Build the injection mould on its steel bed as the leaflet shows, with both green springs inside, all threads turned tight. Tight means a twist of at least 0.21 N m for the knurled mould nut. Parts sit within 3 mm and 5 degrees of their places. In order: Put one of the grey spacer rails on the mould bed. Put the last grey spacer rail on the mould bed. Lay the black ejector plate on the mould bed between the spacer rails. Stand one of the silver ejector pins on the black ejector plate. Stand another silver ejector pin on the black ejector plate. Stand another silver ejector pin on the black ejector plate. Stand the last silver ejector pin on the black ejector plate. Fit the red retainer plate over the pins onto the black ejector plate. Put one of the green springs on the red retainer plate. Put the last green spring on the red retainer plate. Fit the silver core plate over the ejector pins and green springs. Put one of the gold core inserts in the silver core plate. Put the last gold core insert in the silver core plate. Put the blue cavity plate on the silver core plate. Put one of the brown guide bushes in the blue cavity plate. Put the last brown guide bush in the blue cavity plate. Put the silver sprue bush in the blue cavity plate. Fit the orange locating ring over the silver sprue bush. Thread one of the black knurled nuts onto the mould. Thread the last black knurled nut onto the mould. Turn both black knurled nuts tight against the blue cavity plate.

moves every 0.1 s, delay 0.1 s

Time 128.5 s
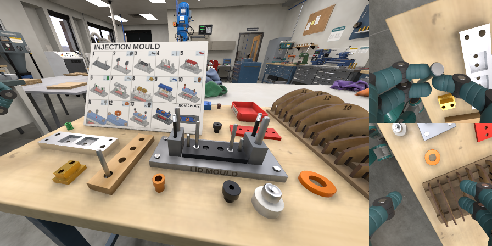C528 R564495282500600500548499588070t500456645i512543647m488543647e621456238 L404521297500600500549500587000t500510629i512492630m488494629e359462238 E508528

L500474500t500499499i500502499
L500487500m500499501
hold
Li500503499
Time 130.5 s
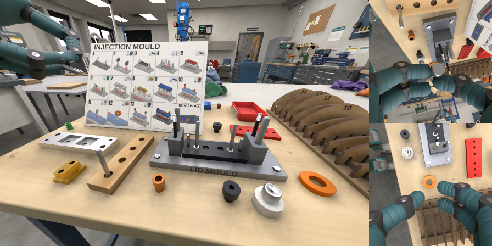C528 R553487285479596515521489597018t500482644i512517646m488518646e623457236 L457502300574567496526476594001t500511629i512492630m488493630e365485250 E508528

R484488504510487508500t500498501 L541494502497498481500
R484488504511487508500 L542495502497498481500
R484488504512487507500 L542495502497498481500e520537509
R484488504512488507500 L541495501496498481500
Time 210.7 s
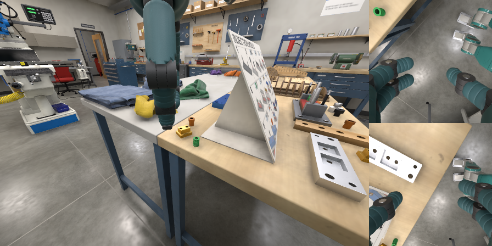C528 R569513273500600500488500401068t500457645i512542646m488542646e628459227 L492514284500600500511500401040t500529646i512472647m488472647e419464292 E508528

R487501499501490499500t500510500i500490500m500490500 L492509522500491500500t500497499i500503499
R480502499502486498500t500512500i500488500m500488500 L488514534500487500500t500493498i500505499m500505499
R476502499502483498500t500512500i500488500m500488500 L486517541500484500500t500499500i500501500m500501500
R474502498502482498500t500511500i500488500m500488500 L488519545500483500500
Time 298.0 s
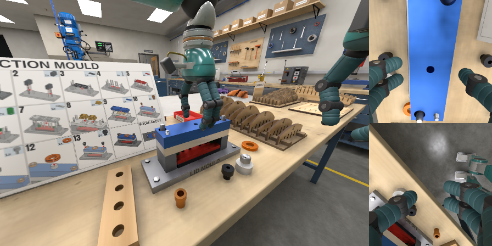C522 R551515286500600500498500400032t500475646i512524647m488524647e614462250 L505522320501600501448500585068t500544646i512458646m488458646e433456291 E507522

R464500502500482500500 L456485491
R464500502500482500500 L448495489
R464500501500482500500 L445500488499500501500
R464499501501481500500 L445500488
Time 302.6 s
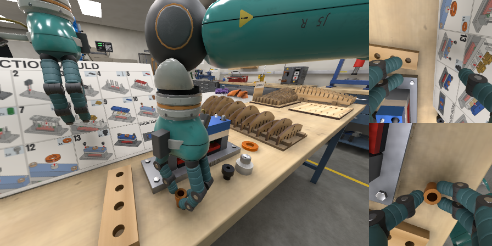C522 R496550288500600500581500441014t500484646i512515647m488515647e569484275 L445517308500600500448500585068t500544646i512458646m488458646e382451268 E507522

Rt500509496i500494497m500493497
Rt500514494i500491496m500490496
Rt500511495i500492497m500492497
R500498500i500492497m500492497
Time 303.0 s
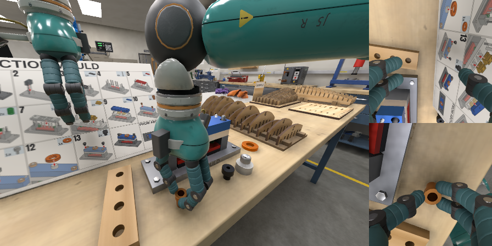C522 R496550288500600500581500441011t500486645i512514646m488514646e569484275 L445517308500600500448500585068t500544646i512458646m488458646e382451268 E507522

R500487500t500510496i500491497m500491497
R500473500
R500459500t500511496
R501451501500499500500
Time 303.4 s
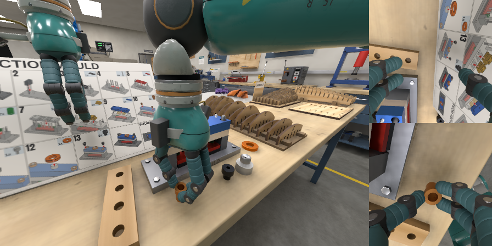C522 R496542288500600500581500441011t500486645i512514646m488514646e570478276 L445517308500600500448500585068t500544646i512458646m488458646e382451268 E507522

R503447505i500490496
R508449511500498500500t500512495m500490496
R516459523500497500500
R524472535500495500500
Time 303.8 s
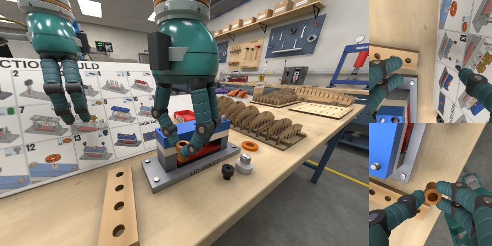C522 R499520292500600501582501443011t500486645i512514646m488514646e572466276 L445517308500600500448500585068t500544646i512458646m488458646e382451268 E507522

R529486542500494500500
R531495543500494500500t500513494i500489496
R531500543500494500500
R529501541501494499500m500489496
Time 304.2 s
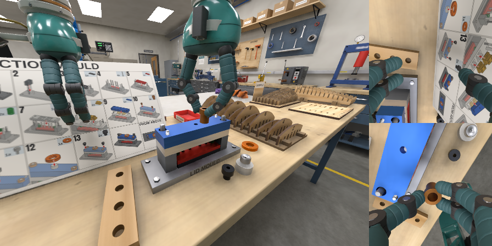C522 R511515309499600499587500450011t500486645i512514646m488514646e577465274 L445517308500600500448500585068t500544646i512458646m488458646e382451268 E507522

R527503538501495499500t500514494i500488496
R525503536501495500500
R521503530501496500500
R516503522501497500500
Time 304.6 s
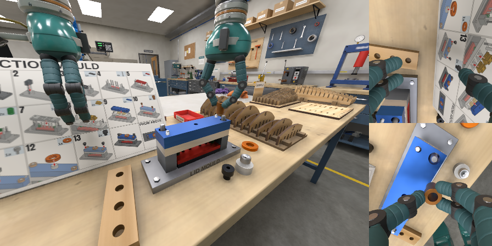C522 R522516325500600500590500457010t500486645i512514647m488514646e577465274 L445517308500600500448500585068t500544646i512458646m488458646e382451268 E507522

R508502512
hold
hold
hold
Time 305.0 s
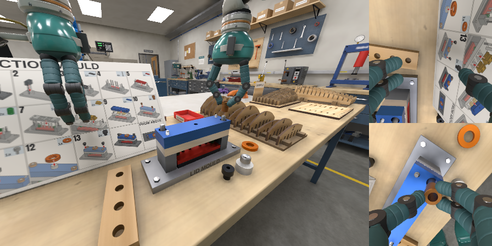C522 R525517330499600500591501459010t500486645i512514647m488514646e576466275 L445517308500600500448500585068t500544646i512458646m488458646e382451268 E507522

R499504499500500497500
R497508499500500495500
R497509499
R499508500
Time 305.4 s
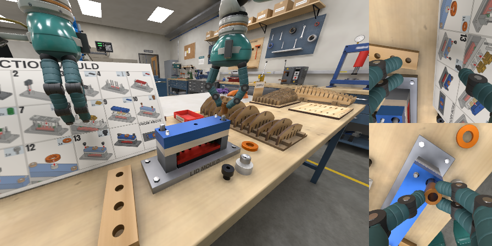C522 R525519329504600500591496459010t500486645i512514647m488514646e574466275 L445517308500600500448500585068t500544646i512458646m488458646e382451268 E507522

R500508500
R500509500
R500509500
R500509500
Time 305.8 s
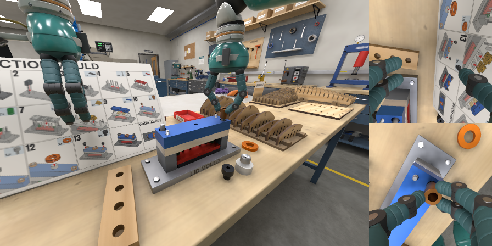C522 R525523329504600500591496459010t500486645i512514647m488514646e574468275 L445517308500600500448500585068t500544646i512458646m488458646e382451268 E507522

R500510500
R500510500
R500506500
hold
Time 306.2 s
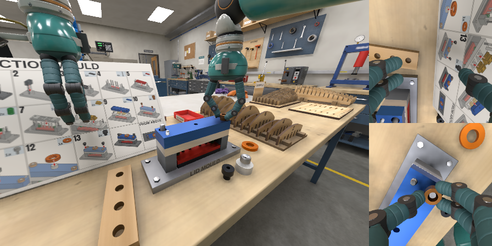C522 R525527329504600500591496459010t500486645i512514647m488514646e574470275 L445517308500600500448500585068t500544646i512458646m488458646e382451268 E507522

hold
R500501500499500500500t500507497i500494497m500494498 L493500493t500492500i500508500m500508500
Rt500501500i500499500m500499500 L484500485t500488500i500512500m500512500
Rt500498500i500502500m500501500 L476500478t500488500i500512500m500512500
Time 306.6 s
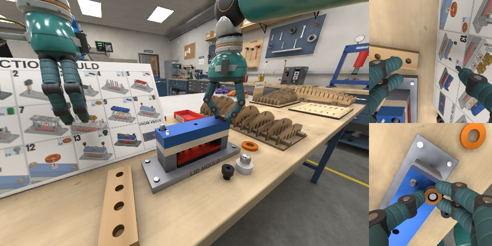C522 R525527329504600499591496459011t500486645i512514647m488514647e574470275 L443517306500600500448499585062t500540646i512461646m488461647e379451265 E507522

R500499499t500497500i500502500m500503500 L471500473t500488500i500512500m500512500
R500488499t500496500i500503500m500503500 L468500470t500496500i500503500m500503500
R500476500500500501500t500492500i500507500m500507500 L468500469t500487497i500510498m500510498
R500471500501500503500t500493500 L469500469t500498500i500501500m500501500
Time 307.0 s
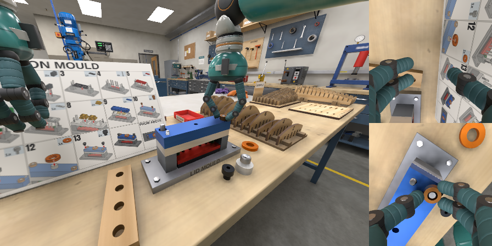C522 R525523329504600499591496459018t500483645i512517647m488517647e574467275 L431517294500600501448499585039t500529646i512472646m488472647e368449249 E507522

R500476500501500503500 L471500472t500488497i500509498m500509498
R501486500500500502500 L477500479499500500500t500501501i500501501m500500501
L484500485t500493498i500505499m500505499
L492500493t500505501i500498501m500498501
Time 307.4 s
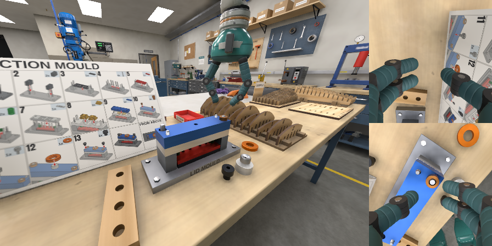C522 R525515329500600500591500459029t500476645i512523647m488523647e576465275 L419517284500600501448500585026t500521644i512478646m488478646e362448235 E507522

L498500498t500504501
hold
L500500500
hold
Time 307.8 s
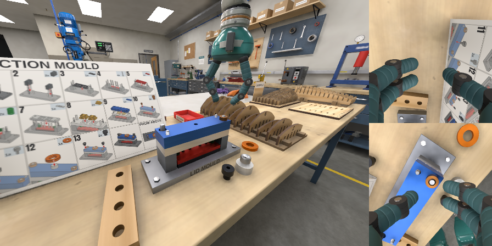C522 R525515329500600500591500459030t500476645i512523647m488523647e575464275 L418517282500600500448500585031t500524645i512477646m488477646e362447234 E507522

B497502496
B491506489
B484510482
B478514475
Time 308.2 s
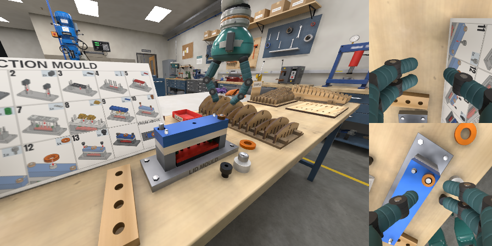C522 R525515329500600500591500459030t500476645i512523647m488523647e575464274 L418517282500600500448500585031t500525645i512477646m488477646e362447233 E507522

B472519468
B467523461
B462526454
B458530449
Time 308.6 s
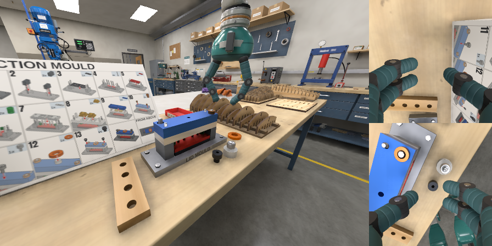C522 R525515329500600500591500459030t500476645i512523647m488523647e575464274 L418517282500600500448500585031t500525645i512477646m488477646e362447234 E507522

B454533444
B450536439
B447537436
B444540433
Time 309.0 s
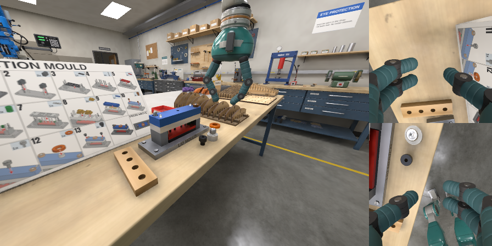C522 R525515329500600500591500459030t500476645i512523647m488523647e575465275 L418517282500600500448500585031t500525645i512477646m488477646e362447234 E507522

B443541432
B442542429
B443542429
B442543429
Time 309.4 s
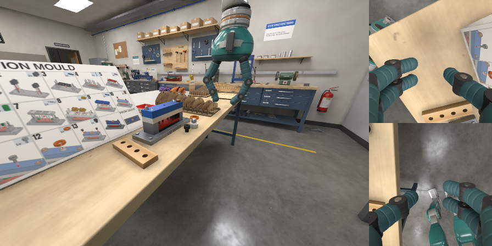C522 R525515329500600500591500459030t500476645i512523647m488523647e575465275 L418517282500600500448500585031t500525645i512477646m488477646e362448234 E507522

B443542431
B445540433
B447538436
B450535439
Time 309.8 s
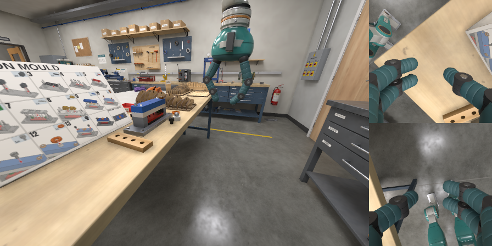C522 R525515329500600500591500459030t500476645i512523647m488523647e576465275 L418517282500600500448500585031t500525645i512477646m488477646e362448234 E507522

B453533443
B457530448
B461527453
B466523460
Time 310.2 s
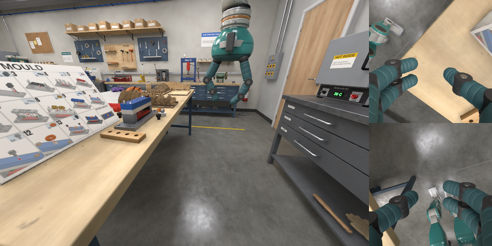C522 R525515329500600500591500459030t500476645i512523647m488523647e576465275 L418517282500600500448500585031t500525645i512477646m488477646e362448234 E507522

B471519466
B477515473
B484511480
B490507488
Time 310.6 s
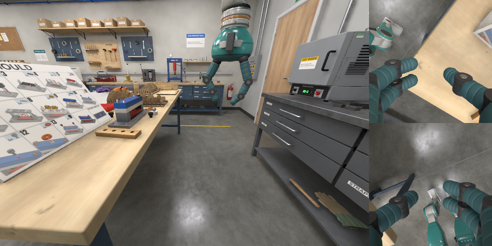C522 R525515329500600500591500459030t500476645i512523647m488523647e576465275 L418517282500600500448500585031t500525645i512477646m488477646e362448234 E507522

hold
B500503502
B502506508
B503511513
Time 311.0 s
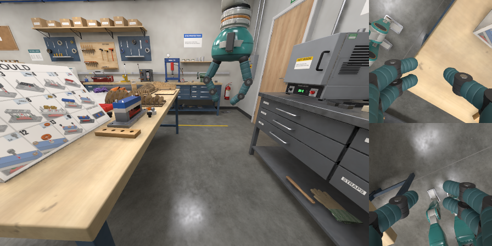C522 R525515329500600500591500459030t500476645i512523647m488523647e575464275 L418517282500600500448500585031t500525645i512477646m488477646e362447234 E507522

B505516519
B506521524
B507525528
B508529532
